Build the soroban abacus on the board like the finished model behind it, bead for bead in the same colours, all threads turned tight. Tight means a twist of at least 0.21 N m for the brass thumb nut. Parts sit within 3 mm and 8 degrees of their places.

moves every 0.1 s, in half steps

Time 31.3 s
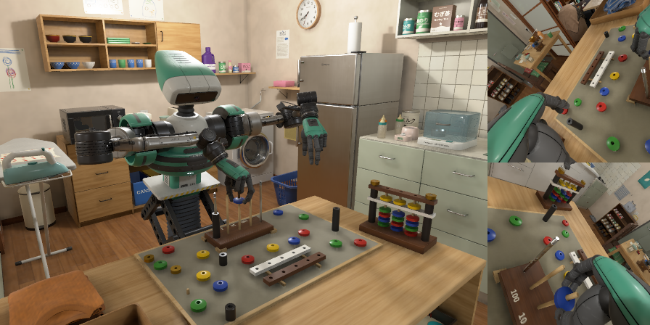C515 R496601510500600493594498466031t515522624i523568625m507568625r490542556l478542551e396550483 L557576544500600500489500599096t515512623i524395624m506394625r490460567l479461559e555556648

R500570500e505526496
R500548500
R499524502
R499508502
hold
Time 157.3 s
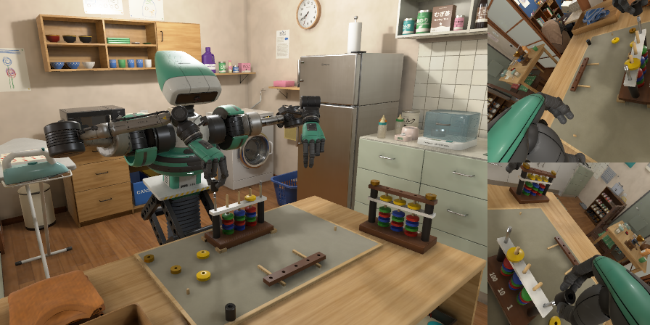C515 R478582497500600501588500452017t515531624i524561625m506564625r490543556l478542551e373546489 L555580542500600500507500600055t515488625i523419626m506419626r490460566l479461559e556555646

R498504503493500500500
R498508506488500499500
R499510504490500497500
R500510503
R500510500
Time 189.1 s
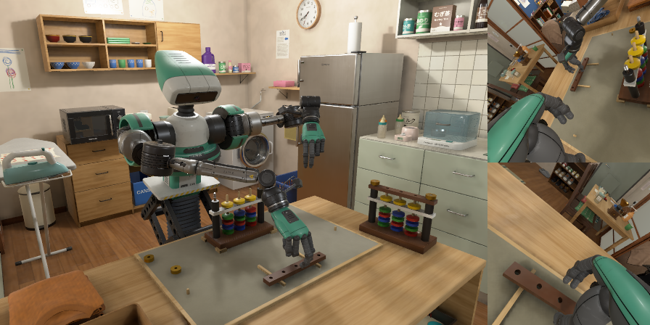C515 R535622456500600500560500420045t515517624i524577626m506577626r490540566l478539560e437562494 L555580542500600500507500600055t515488625i523419626m506419626r490460566l479461559e556555647

R500530497
R500536497t500505500i500494500m500494500
R501526498t500504500i500494500m500494500
R499516502t500504500i500494500m500494500
Rt500504500i500494500m500494500
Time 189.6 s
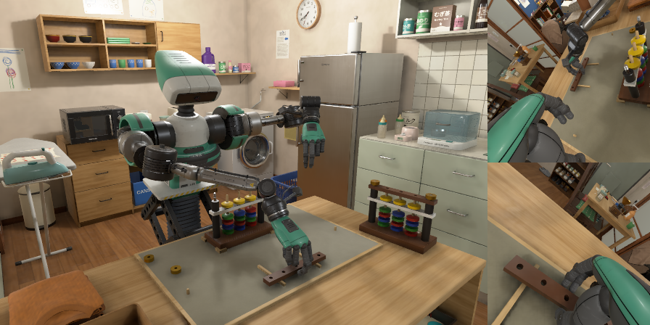C515 R535628456500600500560500420031t515522624i524569626m506569626r490540566l478539560e438566495 L555580542500600500507500600055t515488625i523419626m506419626r490460566l479461559e556555647

R499500502t500504500i500494500m500494500
Rt500505500i500494500m500494500
Rt500500499m500494500
Rt500505499i499497499m500498499
Rt501511497i499496498m500497497r500500498l501501498
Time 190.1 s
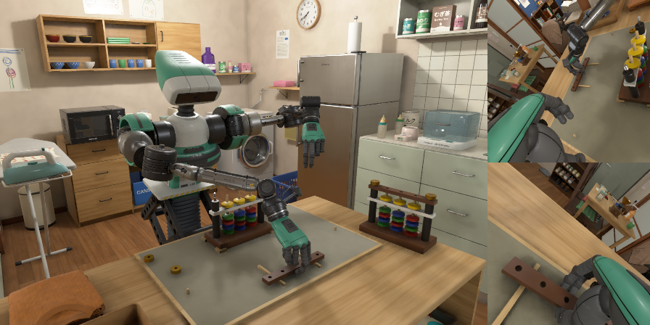C515 R535628456500600500560500420023t515524624i524562626m506562626r490540566l478539560e438566494 L555580542500600500507500600055t515488625i523419626m506419626r490460566l479461559e556555647

R500496500t502518496i499494498m500495497r500500497
R500484500m500494497l501501497
R498468503i499492497m500493497r500500497l501500497
R486450519r500500497e476464485
R472440539r500500497l500500498e458452476
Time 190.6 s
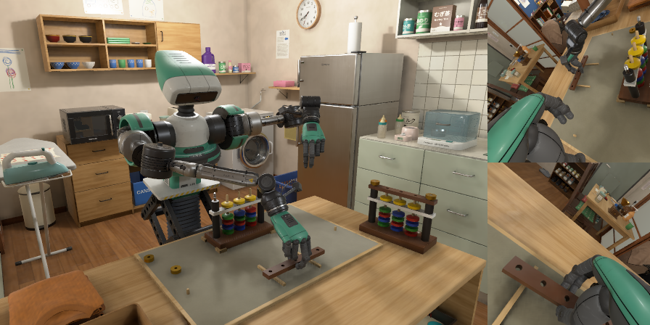C515 R534623457500600500560500420021t515526624i524562625m506563625r490540562l479539556e436562493 L556580542500600500507500600055t515488625i523419626m506419626r490460566l479461559e556555647

R457436558r500500497l500500498e446448472
R448436571e440454473
R444436576r500501497l500501498e441454479
R444436576
R444436576
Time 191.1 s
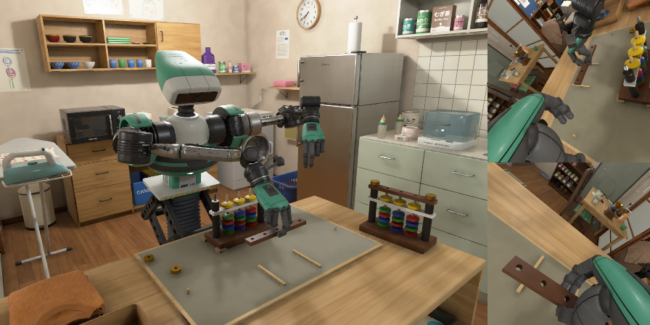C515 R522608473501600499560499420021t515526624i524562625m506563625r491541558l479540553e422551487 L555580542500600500507500600055t515488625i523419626m506419626r490460566l479461559e556555647

R443438577i499493498r499501498l500501498
R443438577e460460498
R443436577
R444436576r500502499
R444438576
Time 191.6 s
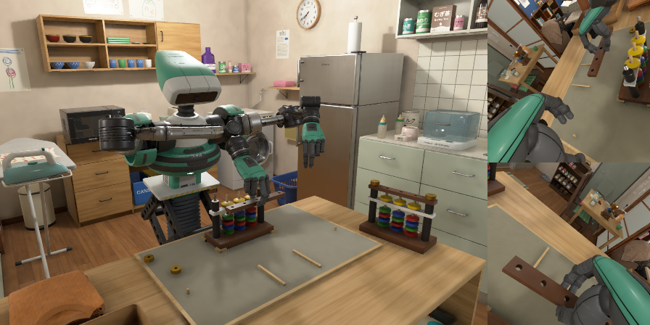C515 R509593492501600499560499420021t515526624i524562625m506563625r490542556l478541551e411542486 L555580542500600500507500600055t515488625i523419626m506419626r490460566l479461559e556555647

R447440572e474462508
R449444569
R458460556
R469478542
R483502523
